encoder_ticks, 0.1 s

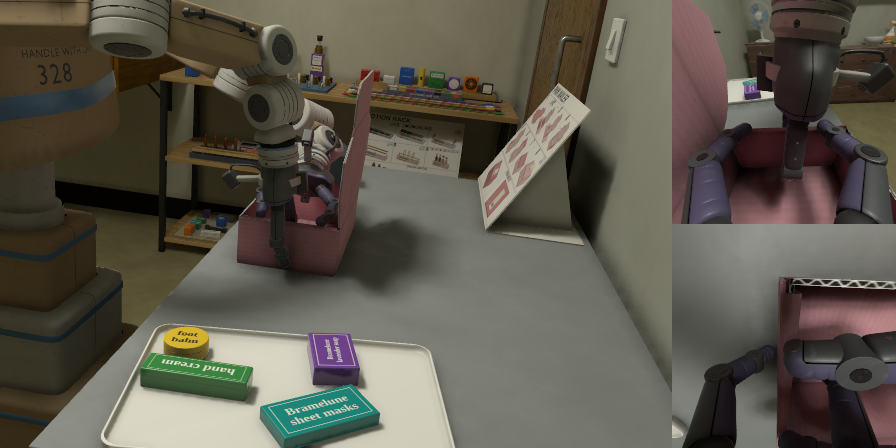R joints 101 2 -111 63 -67 11 63, 506 -103 805, 14 6 -99, -1 100 6, 16, tips 0 -18 145, 0 14 144. L joints 70 6 -81 46 -28 40 138, 507 -94 866, 2 -97 -22, -100 -2 0, 76, tips 0 47 146, 0 -46 146. Torso joints 407. Base. Camera 708 -1078 1212, -12 93 -33, 98 17 10
3195,2073,780,2767,1282,2171,2764,16,0,-18,145,0,14,144,2844,2119,1131,2577,1733,2505,3615,76,0,47,146,0,-46,146,407,0,0,2048

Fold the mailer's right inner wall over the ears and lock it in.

3195,2074,780,2768,1282,2172,2763,41,0,-29,146,0,28,146,2842,2114,1122,2566,1731,2504,3611,76,0,46,147,0,-46,147,407,0,0,2048
